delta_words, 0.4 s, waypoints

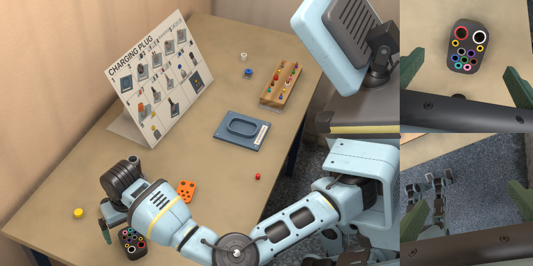R 478 792 1313, 0 100 0, 52 0 86, 110. L -181 1011 643, -1 100 1, -86 0 -50, 110. Base. Camera 1091, 0 71 70, 100 0 0

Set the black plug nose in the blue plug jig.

R right 0 L down 43 near 1 ccw 1 close 26
